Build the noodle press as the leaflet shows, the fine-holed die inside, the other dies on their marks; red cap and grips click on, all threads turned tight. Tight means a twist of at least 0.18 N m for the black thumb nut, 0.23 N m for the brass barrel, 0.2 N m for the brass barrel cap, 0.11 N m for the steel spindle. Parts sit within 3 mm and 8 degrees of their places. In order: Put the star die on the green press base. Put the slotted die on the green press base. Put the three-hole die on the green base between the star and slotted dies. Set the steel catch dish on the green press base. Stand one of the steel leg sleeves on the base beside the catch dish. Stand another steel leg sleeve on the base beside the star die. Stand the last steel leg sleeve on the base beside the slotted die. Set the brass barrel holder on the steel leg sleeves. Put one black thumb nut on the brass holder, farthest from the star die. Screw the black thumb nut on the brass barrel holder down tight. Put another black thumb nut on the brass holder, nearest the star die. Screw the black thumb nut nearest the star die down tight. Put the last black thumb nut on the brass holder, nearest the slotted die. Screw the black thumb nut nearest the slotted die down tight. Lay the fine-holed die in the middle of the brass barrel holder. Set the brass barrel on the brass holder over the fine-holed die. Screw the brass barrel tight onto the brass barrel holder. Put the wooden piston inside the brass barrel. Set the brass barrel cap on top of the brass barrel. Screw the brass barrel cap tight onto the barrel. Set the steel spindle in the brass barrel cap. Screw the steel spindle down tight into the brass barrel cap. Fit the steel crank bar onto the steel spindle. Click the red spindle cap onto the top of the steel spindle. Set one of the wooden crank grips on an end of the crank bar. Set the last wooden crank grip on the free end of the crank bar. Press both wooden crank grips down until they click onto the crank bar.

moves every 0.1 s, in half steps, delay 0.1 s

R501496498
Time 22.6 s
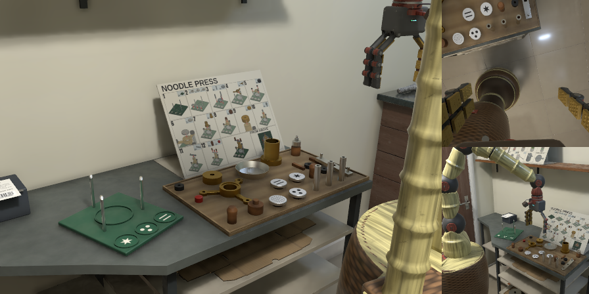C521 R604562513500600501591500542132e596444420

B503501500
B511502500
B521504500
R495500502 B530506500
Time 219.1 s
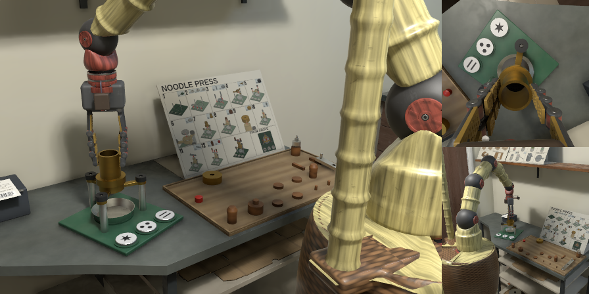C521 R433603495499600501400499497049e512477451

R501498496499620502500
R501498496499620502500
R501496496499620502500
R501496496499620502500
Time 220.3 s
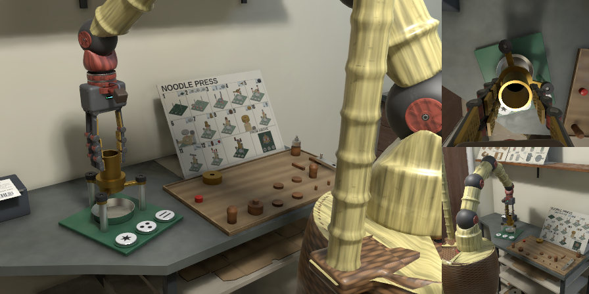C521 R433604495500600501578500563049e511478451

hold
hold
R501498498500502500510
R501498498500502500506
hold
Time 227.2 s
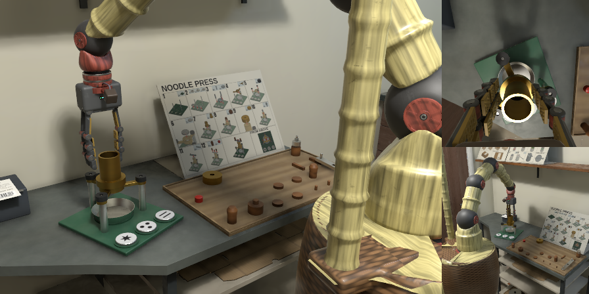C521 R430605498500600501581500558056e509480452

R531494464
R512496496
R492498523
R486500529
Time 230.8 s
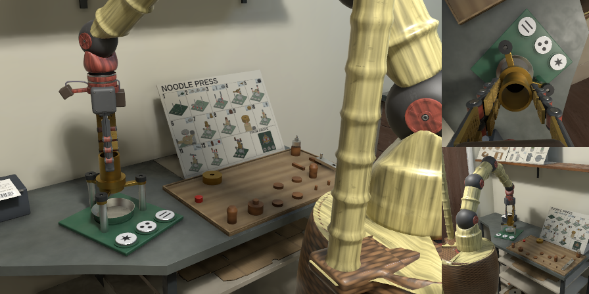C521 R433605495500600500516500401049e511479452

hold
Re490500505
hold
hold
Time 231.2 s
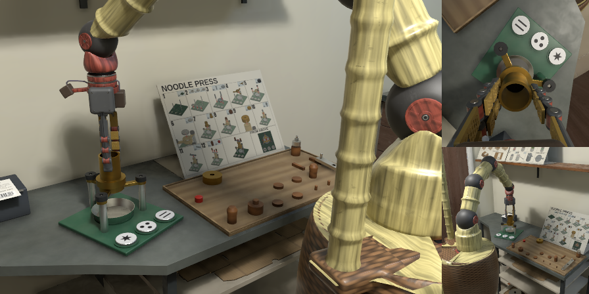C521 R433605495500600500510500401049e511478452

R502496501502546501500
R502496501502586501500
R502496501500570500500
R502496501499530502500
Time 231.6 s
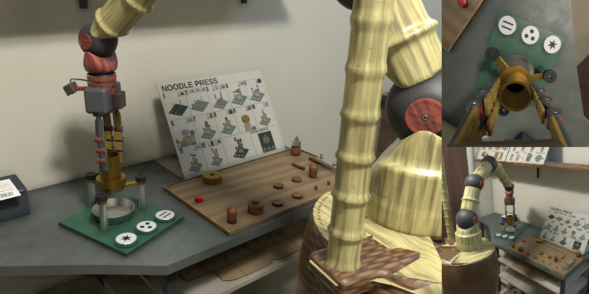C521 R433605495500600500475500403049e511478452

hold
hold
R504496501500502500511
hold
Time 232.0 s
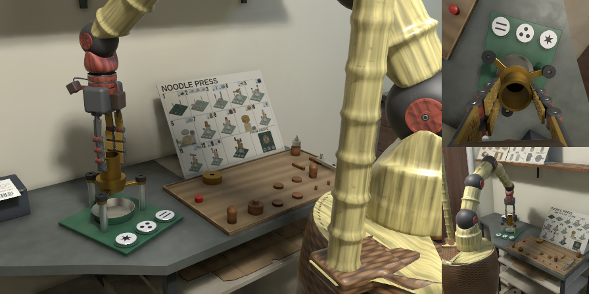C521 R433605495499600500470500405049e511478452

hold
R504496501502500501500
hold
R503496499
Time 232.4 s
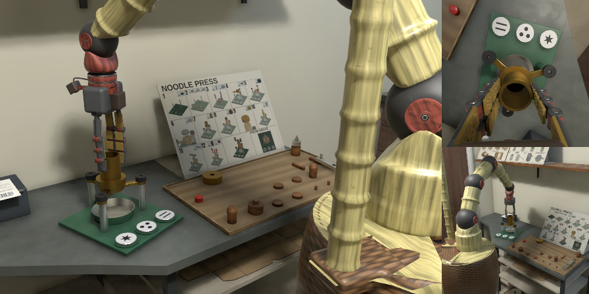C521 R433605496499600500469500405053e511478452

hold
hold
hold
hold
hold
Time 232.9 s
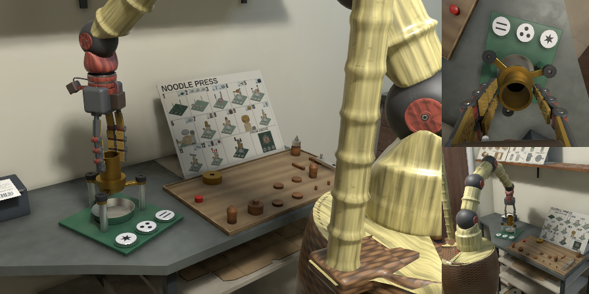C521 R433605495499600500469500405060e511478452

hold
R505494498
hold
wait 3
R503496499500454500500
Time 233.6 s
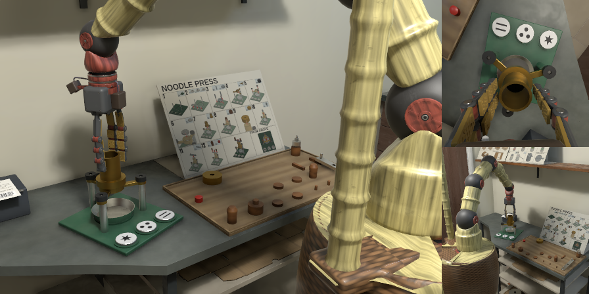C521 R433604495499600500469500405060e511478451

R503496499500406500500
R503496499500384500500
R503496499500382500500
R503496497500382500500
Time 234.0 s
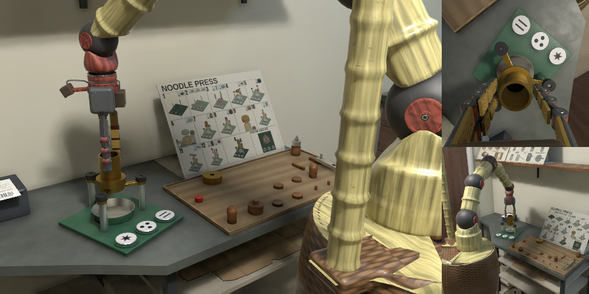C521 R433604495499600500520500402060e511478451

R503496497500382500500
R503496497500382500500
R504496499500382500500
R504496499500382500500
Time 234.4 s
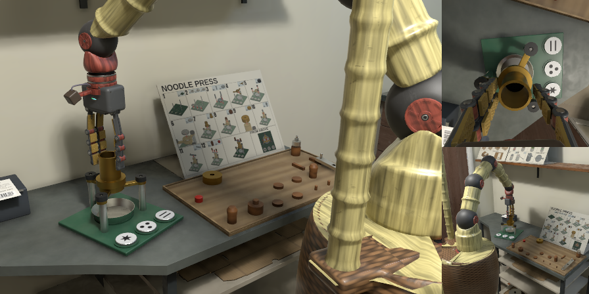C521 R433604495500600501581501441060e511478451

R504496499500390500500
R503496499500428500500
hold
hold
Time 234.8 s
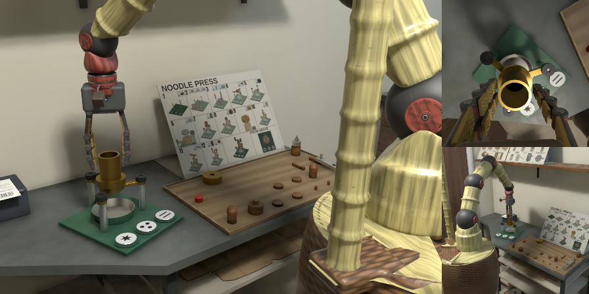C521 R434604495500600501598500519060e511477451

hold
R504494499500500500460
R504494499500500500460
R503496499500500500460
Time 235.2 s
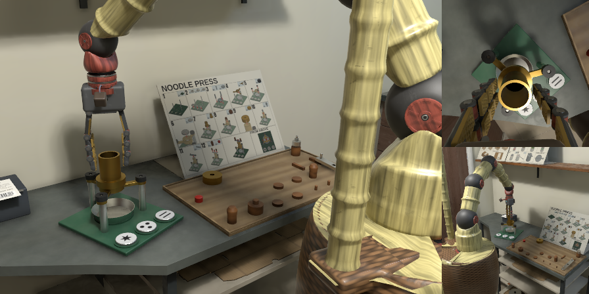C521 R434604495500600501598500521060e511478451

hold
hold
R503496499502500501460
R504496499502500501460
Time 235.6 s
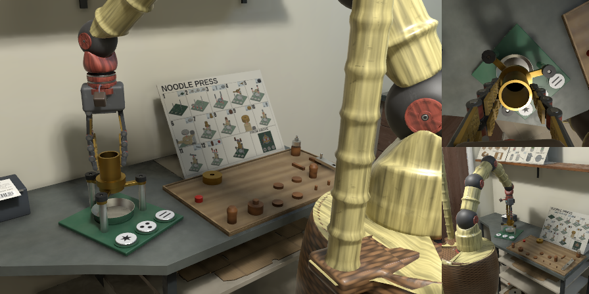C521 R433604495500600501598500521049e511478451

R504496499500500500490
R504496499500500500490
R504496499500500500490
R504496499500526500500
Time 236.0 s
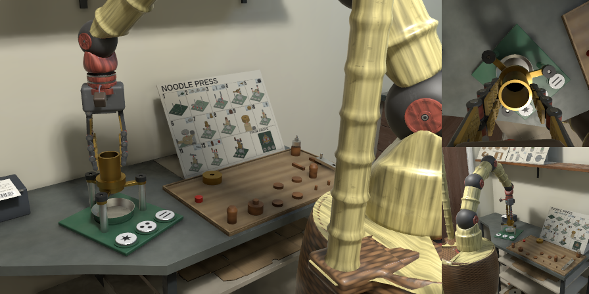C521 R433604495500600501598500521049e511477451

R503496499500570500500
R503496499500604500500
R503496499500618500500
R503496497500620500500
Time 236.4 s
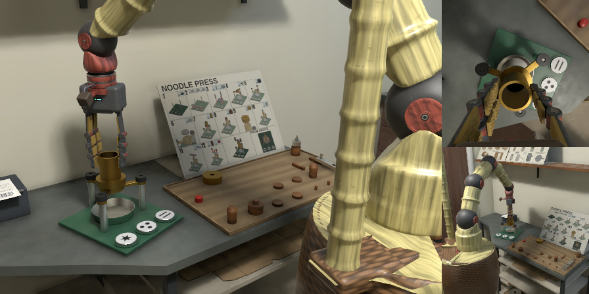C521 R433604495500600501596500472049e511478451

R503496499499620502500
R503496499501620503500
R504496499500620500500
R503496499500596500500
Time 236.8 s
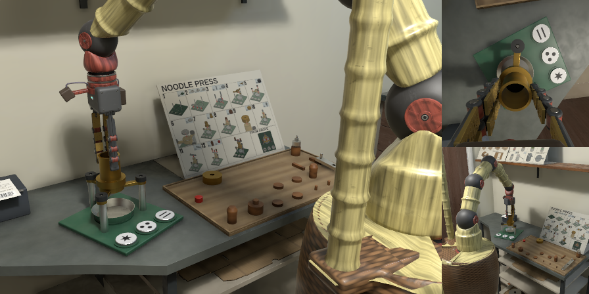C521 R433604495500600501544501410049e511478451

R503496499500552500500
R503496499
hold
hold
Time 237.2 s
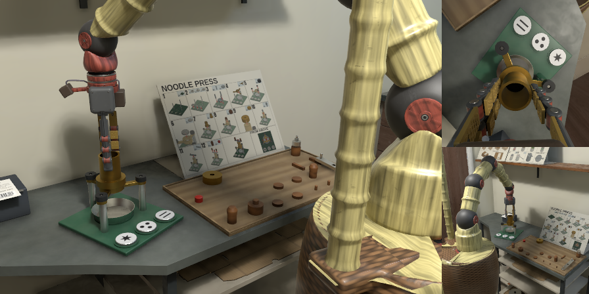C521 R433604495500600500513500401049e511478451

R503502499
R503506499
R503510499
R503514499
hold
